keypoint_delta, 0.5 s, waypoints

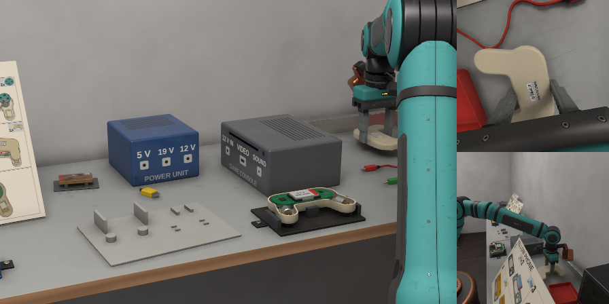R 347 507 1635, 0 100 0, -91 0 -40, 57. Camera 542, 0 32 95, 100 -1 0

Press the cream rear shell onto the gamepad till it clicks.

R500495499494500498503499503
